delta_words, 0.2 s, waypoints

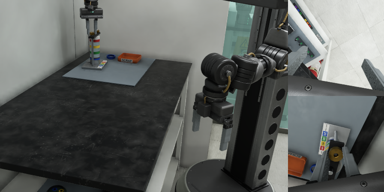R -258 360 1660, 0 100 0, -94 0 -33, 26. L 211 468 809, 0 100 0, 51 0 -86, 110. Base. Camera 1348, 2 39 92, 100 -4 0

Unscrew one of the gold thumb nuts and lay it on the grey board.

R right 1 up 14 near 1 cw 1 close 8 L right 0 B500500500
